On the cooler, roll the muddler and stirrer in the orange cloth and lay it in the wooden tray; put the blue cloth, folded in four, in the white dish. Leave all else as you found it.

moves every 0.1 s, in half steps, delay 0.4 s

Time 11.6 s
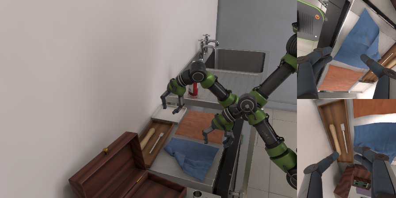C528 R517670539472596499588524458035t500473645i512525646m488525646e614675543 L563689493484598511401483502066t500542642i512459643m488459643e640698450

R438568492506500495500 L384474447500488503500
R449556493505500496500 L406478457500490503500
R468536496 L440484472
L473492486498496501500
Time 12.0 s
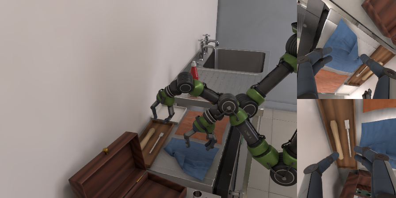C528 R505683537477597502589522460035t500473645i512525646m488525646e610671542 L541685483483598509402484494066t500542642i512459643m488459643e624695456

L493496495
hold
hold
hold
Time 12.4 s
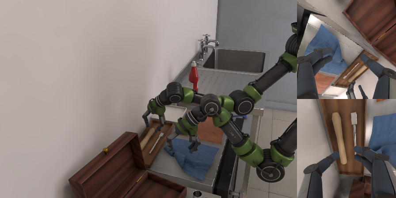C528 R495693536481598505590520461035t500473645i512525646m488525646e604665541 L524682476482598508402483488066t500542642i512459643m488459643e611691457

hold
R501498502
R500498503 L503498503
R500498503
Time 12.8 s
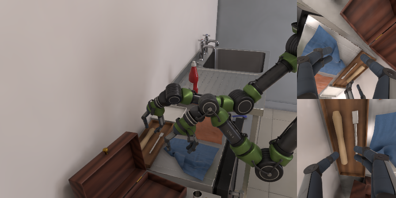C528 R495694536480598505590520461035t500473645i512525646m488525646e604665541 L523681475482598507402483487066t500542642i512459643m488459643e610691457

hold
L501498502
hold
hold
hold
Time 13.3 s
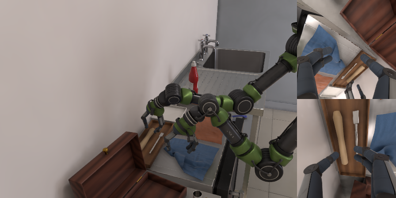C528 R494694536480598505590520461035t500473645i512525646m488525646e604665541 L523681475482598507402483487066t500542642i512459643m488459643e610691457

R491518508500498500500
R479538513
R466560519
R463572521500498500500
R472572516
R483564511
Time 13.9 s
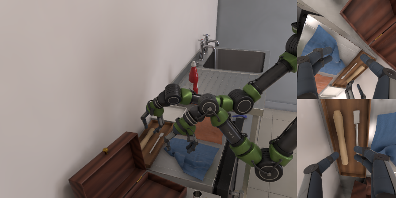C528 R493695537480598505590520462035t500473645i512525646m488525646e604664541 L523681475482598507402483487066t500542642i512459643m488459643e609690457

R494552505
R500538503
R501522502
hold
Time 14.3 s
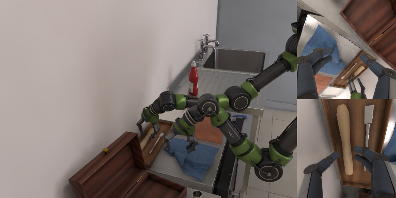C528 R487707539481598505591519462035t500473645i512525646m488525646e600660542 L523682475482598507402483487066t500542642i512459643m488459643e609690457

hold
Ri500501501m500501500
Ri500502501
hold
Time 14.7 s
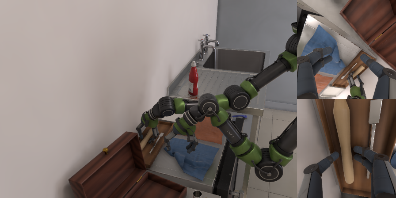C528 R487712540480598505591520463035t500473645i512525646m488525646e600659542 L523681475482598507402483487066t500542642i512459643m488459643e609690457

R504504502t500505500i500496501m500496500
R506502500
R506500500t500505500m500496500
Rt500505500i500496500m500496500
Rt500505500i500495500m500496500
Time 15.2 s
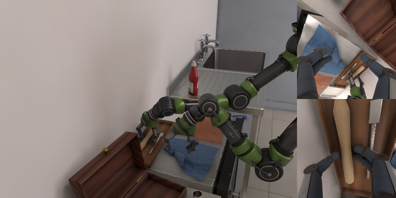C528 R487712540481598505591520462035t500473645i512525646m488526646e599659542 L523681475482598507402483487066t500542642i512459643m488459643e609690457

Rt500499500i500500501m500495500
Rt500507498i500495499m500496499
Rt500514494i500490496m500491496
R503494500t500521491i500486495m500487495
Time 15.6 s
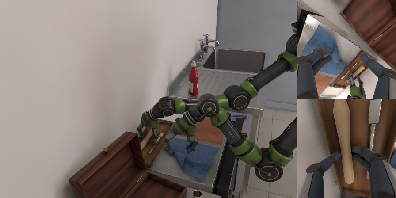C528 R487713540481598505591520462027t500478646i512521647m488522646e600659542 L523681475482598507402483487066t500542642i512459643m488459643e609690457

R503482500
R503464500t500518493i500485495m500486495
R504448502m500485495
R503442500
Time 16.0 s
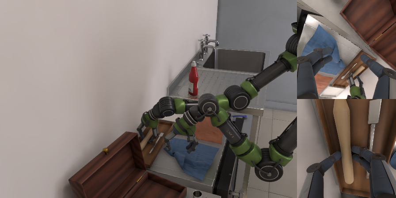C528 R487713540481598505591520462023t500479645i512520646m488520646e600660542 L523681475482598507402483487066t500542642i512459643m488459643e609690457

R504448502
R503460500
hold
hold
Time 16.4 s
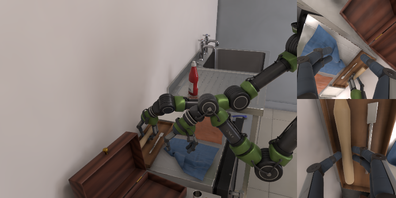C528 R487707540480598505591520462023t500480644i512520646m488520646e600660542 L523681475482598507402483487066t500542642i512459643m488459643e609690457

hold
hold
hold
hold
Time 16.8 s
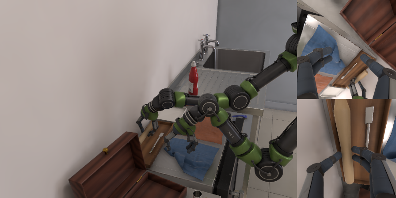C528 R487702540480598505591520462023t500480644i512520646m488520646e600659542 L523681475482598507402483487066t500542642i512459643m488459643e609690457

R530492514 L493504519500504500500
R560486525500500497500 L484508540497508497500
R599482539499502496500 L474514562496514495500
R624480550499502493500 L468516577493516495500
R643484557498502491500 L462522588493520495500
R653490559498502491500 L460522595493520495500
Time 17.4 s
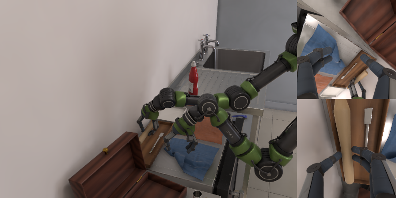C528 R489701540480598505591520463023t500480644i512520646m488520646e600660542 L522682476482598508402483488066t500542642i512459643m488459643e609690457

R656498559498502491500 L457526597495522494500
R657502558498502491500 L457526600495522494500
R657506558499502490500 L455528599495524494500
R656508559498502488500 L455528599495524494500
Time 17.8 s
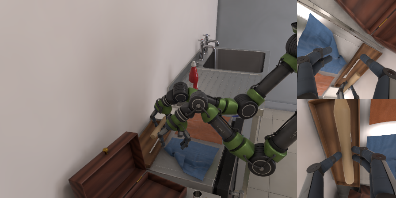C528 R508698548483599504591517461022t500480644i512520646m488520646e612674546 L516685488486599506401486498066t500542642i512459643m488459643e605688461

R656512559 L455530599496522493500
R653520559498502491500 L455530599498522494500
R647534556498502491500 L457534597498522494500
R638548551498502491500 L457536594498522494500
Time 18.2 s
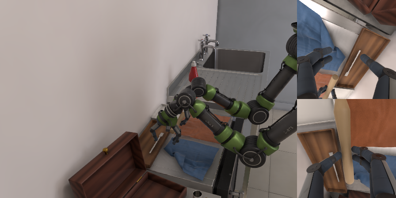C528 R530699557487599503591513460022t500480644i512520646m488520646e630686551 L510689502490599504401490509066t500542642i512459643m488459643e598683468

R614556542498502491500 L460538589498520494500
R587558531499502493500 L462538582496520495500
R552548518 L466536571497518497500
R529538509 L473532557499514496500
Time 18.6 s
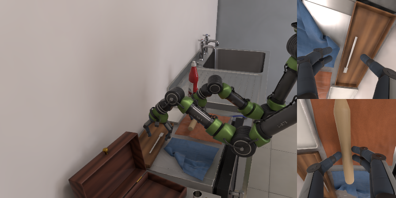C528 R557703567492600502591509459022t500480644i512520646m488520646e648694554 L501695521496600502403495524066t500542642i512459643m488459643e591676476

R513522502 L483520536
hold
L500502506
hold
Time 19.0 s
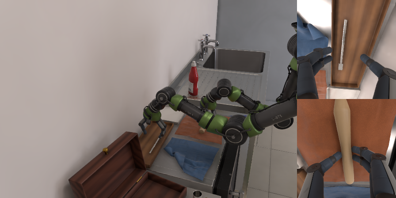C528 R571712573495600501591505458022t500480644i512520646m488520646e664697554 L495702534499600500406499534066t500542642i512459643m488459643e585666483

hold
hold
Rt500516494i500484494
hold
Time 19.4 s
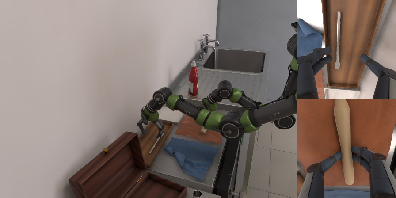C528 R572714573495600502591505458022t500480644i512520646m488520646e667697554 L493704538501600500407501537066t500542642i512459643m488459643e582662486

R500498497 L500498494
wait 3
L502498499
hold
hold
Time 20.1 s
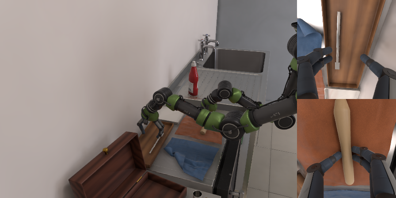C528 R571714573495600502591505458023t500480644i512520646m488520646e667697554 L493704537500600500407500537066t500542642i512459643m488459643e582662486

Rt500508498i500492498m500492498 L502514499
Rt500501500i500499500m500499500 L504532499
Rt500499500i500502500m500502500 L506548498
R502496499t500498500i500503500m500503500 L506550498500498500500
R502482499t500497500i500504500m500504500 L504544499
R507466502500502500500 L502532499
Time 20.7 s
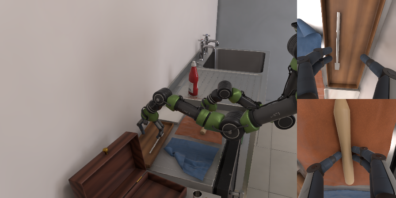C528 R571714573495600502591505458023t500480645i512520646m488520646e667697554 L493705537500600500407500537066t500542642i512459643m488459643e582662486

R521450516500508500500t500497500 L502522499
R538448536499514498500 L502514499
R565456561497524497500t500498500i500501500m500501500 L503508497
R583468582498534494500t500498500
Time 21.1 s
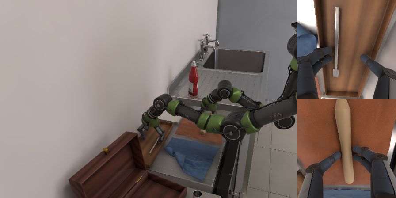C528 R571713573495600502591505458030t500477645i512524647m488524646e667697554 L493713537500600500407501536066t500542642i512459643m488459643e583664485

R597478596496540493500 Li500501500m500501500
R604482603496542493500
R607484604496542493500
R604484601499542493500 L503508497
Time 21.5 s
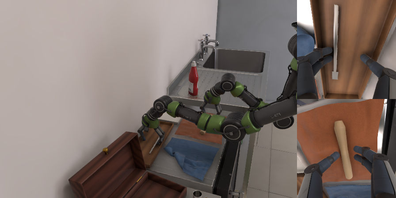C528 R578705579496600501587504450034t500474645i512525647m488525647e666697555 L493714537500600500407500536066t500542641i512459642m488459642e583663485

R592486590499536493500
R575488573500530494500
R550492547500520494500 Li500501501
Lm500501501
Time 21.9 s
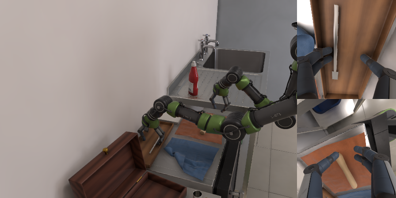C528 R595702596500600499573500432035t500473645i512526647m488526647e670698555 L493714537500600500407500536066t500542641i512459642m488459642e583663485

hold
hold
hold
hold
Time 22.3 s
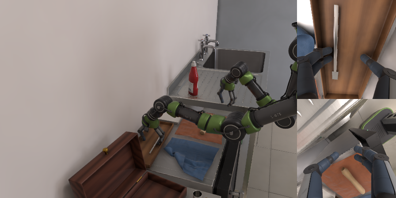C528 R606700607502600498561497421035t500473645i512526647m488526647e671698556 L493714537500600500407500536066t500542641i512459642m488459642e583663485

Lt500495493i500505493m500505493
hold
Lt500495493i500505493m500505493
R502498499 Lt500495493i500504493m500504493
Lt500495495i500505495m500505495
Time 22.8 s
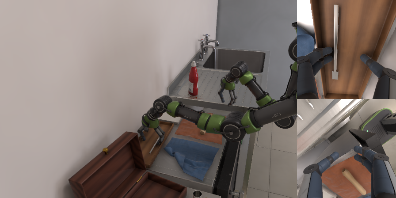C528 R607700608503600499560497420035t500473645i512526647m488526647e671698556 L493714537500600500407500536066t500542641i512459643m488459643e583663485

Lt500495496i500505496m500505496
Lt500495498i500504498m500505498
Li500504499
Lt500495500i500505500m500505500
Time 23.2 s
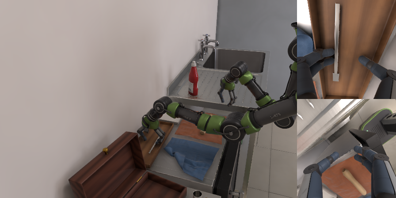C528 R607700608503600499560497420035t500473645i512526647m488526647e671698556 L493716537501600500407501536051t500535632i512466633m488466633e583664485

Lt500495500i500505500m500505500
Lt500495500i500505500m500505500
Lt500495500i500505500m500505500
Lt500495500i500505500m500505500
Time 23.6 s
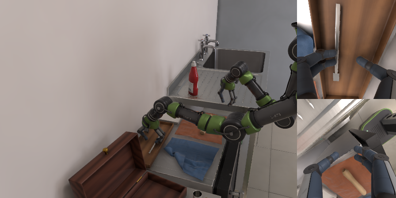C528 R607700608503600499560497420035t500473645i512526647m488526647e671698556 L493716537500600500407500536041t500530629i512471630m488471630e583664485

Lt500495500i500505500m500505500
Lt500495500i500505500m500505500
Lt500495500i500505500m500505500
Lt500495500i500505500m500505500
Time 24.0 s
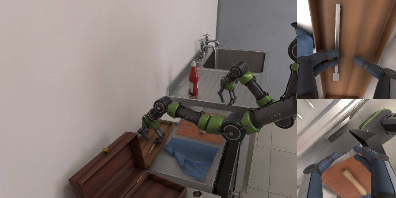C528 R607700608503600499560497420035t500473645i512526647m488526647e671698556 L493716537500600500407500536029t500524629i512477630m488477631e583664485

Lt500495500i500505500m500505500
Lt500495500i500505500m500505500
Lt500495500i500505500m500505500
Lt500495500i500505500m500505500
